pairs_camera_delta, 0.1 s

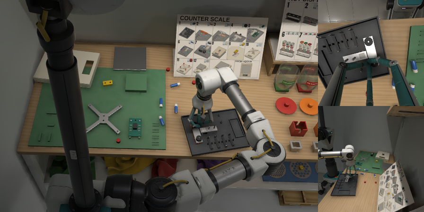R 168 76 1616, -4 58 81, -84 -46 29, 6, tips 0 -7 197, 8 -12 195, -6 -2 196. Base. Camera 2161, 5 -59 -81

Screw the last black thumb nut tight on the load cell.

position x=-4 y=-1 z=-1 rotation rx=-0.6 ry=+6.7 rz=+9.3 grip=-6 thumb thumb_x=+0 thumb_y=+4 thumb_z=-1 index index_x=-10 index_y=+11 index_z=+0 middle middle_x=+8 middle_y=+2 middle_z=-2 | base forward=+0 left=+0 turn_left=+0.0
